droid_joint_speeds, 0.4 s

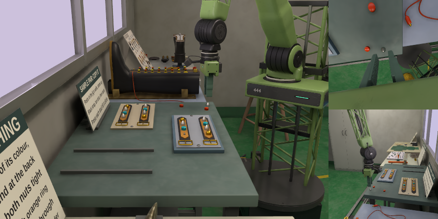R joints 11 28 138 0 14 36, 576 -96 840, 0 0 -100, -72 -69 0, 26. Torso joints 553. Base. Camera 1649 549 1181, -74 -60 -30, -62 78 0

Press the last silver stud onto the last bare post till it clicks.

[0.00, 0.01, 0.01, 0.00, -0.02, 0.00, 0.75, 0.000, 0.000, 0.000, 0.000]
